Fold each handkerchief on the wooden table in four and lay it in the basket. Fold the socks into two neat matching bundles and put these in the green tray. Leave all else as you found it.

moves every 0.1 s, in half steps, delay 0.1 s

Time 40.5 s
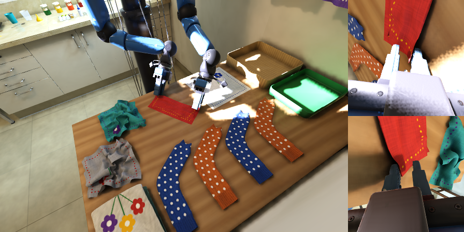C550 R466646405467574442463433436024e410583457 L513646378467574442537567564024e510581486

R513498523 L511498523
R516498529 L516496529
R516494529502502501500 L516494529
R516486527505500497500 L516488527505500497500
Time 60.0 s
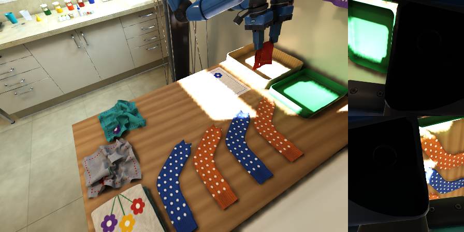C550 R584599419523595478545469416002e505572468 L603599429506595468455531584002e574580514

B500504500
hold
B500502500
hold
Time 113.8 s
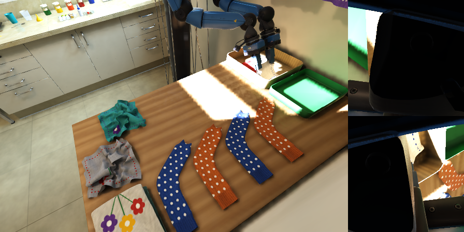C550 R599636432532583454539444427002e504576481 L619636444522582448461556573002e563583542

R492518516 L493520515497500497500
R494520513499500497500 L494520513
R493520508499500497500 L494518511498500499500
R496516507498500499500 L495516509498500499500
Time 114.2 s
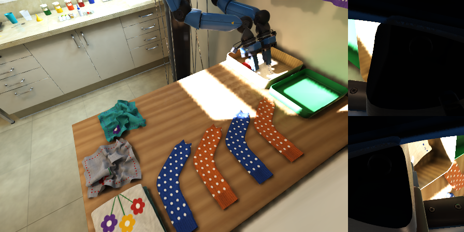C550 R598641436533582453538443428002e503577482 L618641447523581447461558572002e561582545

R498508506
R499502502 L500502500498500499500
hold
hold
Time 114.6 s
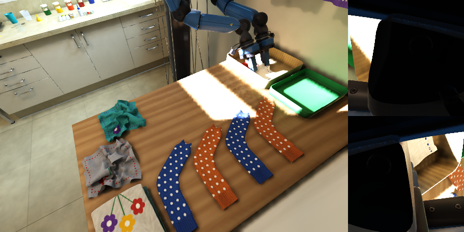C550 R597643437533581452538442428002e502577483 L617643448523581446462559571002e561582546

R500498500498500499520 L499498502500500500520
R500496500 L499496502
R499496502 L500496500
R499496502 L500496500
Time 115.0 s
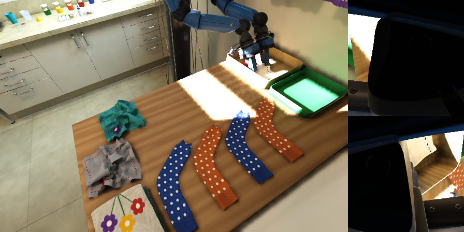C550 R597643437533581451538441428002e502577483 L617643448523581445462559571010e560582546

R500496500 L500496500
R500494500 L499496502
L499496502
R500496500 L500496500
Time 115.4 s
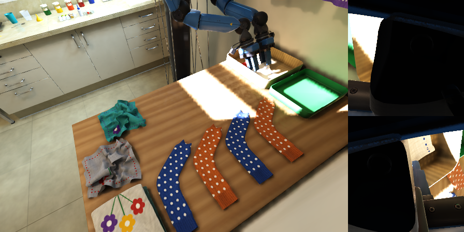C550 R597642437533581451538441428022e502577483 L617642448523581445462559571022e560582546

hold
L500498500
hold
hold
R494496513502500501500 L494498513502500501500
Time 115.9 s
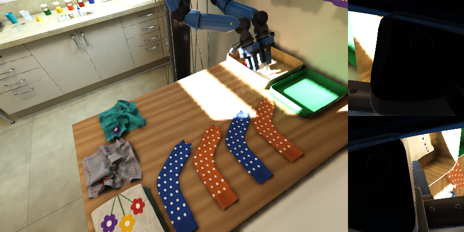C550 R597641437533581451538441428022e501577483 L617641448523581445462559571022e560582546

R487492525504500501500 L487492525
R483482532507498504500 L483480530507500504500
R481470532513500506532 L483468530512500508532
R486458523516500508500 L486458523518500510500
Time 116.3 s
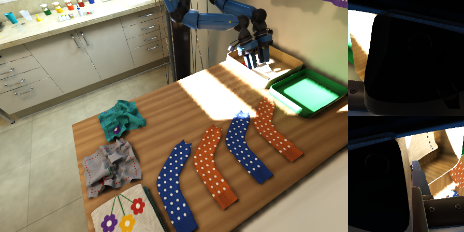C550 R595639441532583454539444427022e499578484 L615639453522582448461557573022e558582550

R492452512520500511500 L492452512520500511500
R491450501521500513500 L495450503520500509500
R487450494520500511500 L496452499520500509500
R480452489518500510500 L494452498518498510500
